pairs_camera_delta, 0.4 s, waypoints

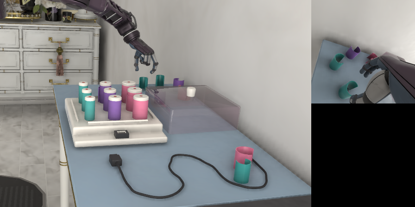R -41 -130 1536, -6 95 30, 94 16 -30, 48, tips 13 9 105, 20 70 105, 6 70 106, -8 34 56, -18 33 50. Base. Camera 418, 7 -95 -30

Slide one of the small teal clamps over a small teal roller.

position x=-4 y=+38 z=+11 rotation rx=+0.0 ry=-0.6 rz=+0.1 grip=-16 thumb thumb_x=+0 thumb_y=+7 thumb_z=+0 index index_x=+0 index_y=-9 index_z=+0 middle middle_x=+0 middle_y=-11 middle_z=+0 little little_x=+0 little_y=+0 little_z=-1 | base forward=+0 left=+0 turn_left=+0.0
